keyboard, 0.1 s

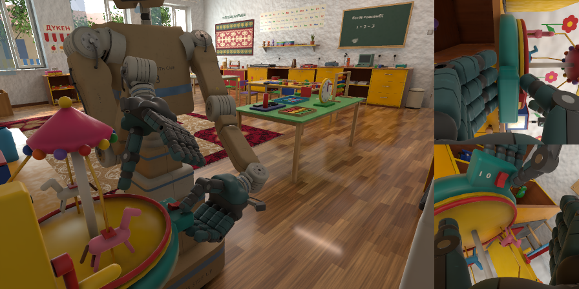R -145 243 530, 22 75 -63, 87 -44 -22, 156, tips 0 -96 181, 43 93 184, 14 93 184, -14 93 184, -43 93 184. L -71 371 521, -68 1 -73, 0 -100 -1, 35, tips 0 35 180, 43 -26 184, 14 -26 184, -14 -26 184, -43 -26 184. Camera 1107, -1 34 94, 100 2 0

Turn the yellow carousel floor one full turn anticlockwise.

R> r1 w1 L> z14 thumb 0 4 0 index 0 -7 0 middle 0 -7 0 ring 0 -7 0 little 0 -7 0
